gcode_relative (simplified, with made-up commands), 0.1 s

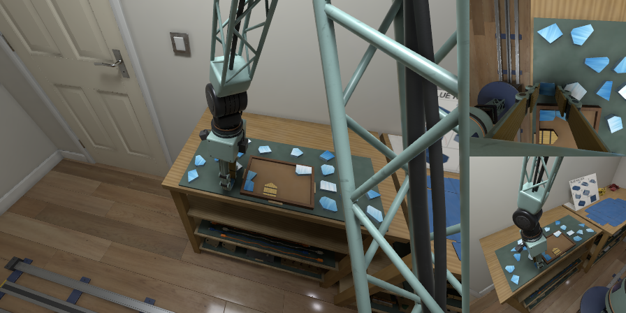R 507 366 49, 0 0 -100, 100 -10 0, 45. Camera 58 231 674, 66 17 -73, 25 -97 0

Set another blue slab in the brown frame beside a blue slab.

G91 G1 X0.7 Y-7.9 Z10.5 A0.0 B-0.1 C0.5 S39.7
